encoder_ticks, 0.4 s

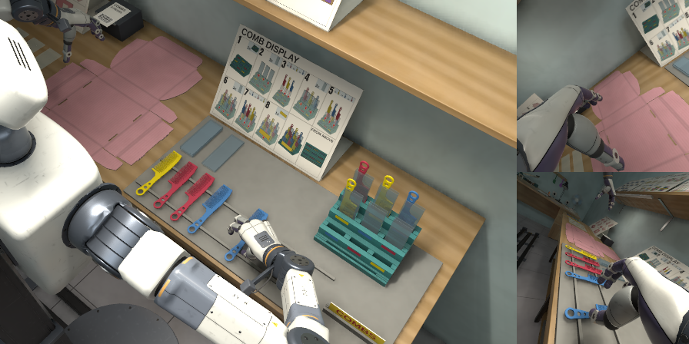R joints 18 80 -64 110 -17 32 65, 353 -240 107, 9 47 -88, 35 81 47, 44, tips 15 17 125, 24 76 126, 6 76 125, -10 41 66, -21 39 60. L joints 84 91 -85 124 67 -59 40, 468 391 294, 0 0 -100, -100 0 0, 96, tips 15 12 123, 21 -106 124, 4 -106 125, -13 -107 122, -28 -104 102. Torso joints 795. Camera -146 -618 1272, 48 33 -81, 61 -79 4
2258,2962,1325,3300,1854,2416,2790,44,15,17,125,24,76,126,6,76,125,-10,41,66,-21,39,60,3001,3081,1081,3460,2806,1378,2503,96,15,12,123,21,-106,124,4,-106,125,-13,-107,122,-28,-104,102,795

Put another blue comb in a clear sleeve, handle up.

2482,2866,1160,3321,1282,2481,3213,45,15,17,125,24,77,126,6,77,125,-10,41,65,-21,39,60,3001,3081,1081,3460,2806,1379,2503,96,15,12,123,21,-106,124,4,-106,125,-13,-107,122,-28,-104,102,795
